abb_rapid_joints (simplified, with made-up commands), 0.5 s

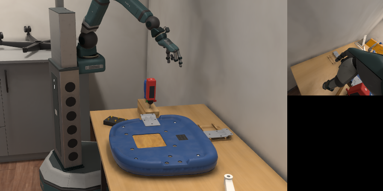R joints 63 20 103 18 22, 360 -519 277, 24 3 -97, 17 -99 1, 54, tips 15 0 124, 15 94 125, 6 43 74. Torso joints 560. Base. Camera -660 -2161 787, 43 84 -34, 89 -45 3
MoveAbsJ [62.6,19.5,102.6,18.0,22.2], v10, fine, tool0;
g_MoveTo 54.0;
Set_thumb [15.1,-0.5,124.1];
Set_index [14.7,93.8,125.1];
Set_middle [6.5,43.2,73.9];
Set_torso [560.2];
Set_base [0.0,0.0,0.0];

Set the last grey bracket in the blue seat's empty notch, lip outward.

MoveAbsJ [62.7,19.6,102.4,18.1,22.1], v100, fine, tool0;
Set_thumb [15.2,-1.3,124.0];
Set_index [14.7,93.7,125.1];
Set_middle [6.5,43.3,73.5];
Set_base [49.9,-3.2,-7.0];
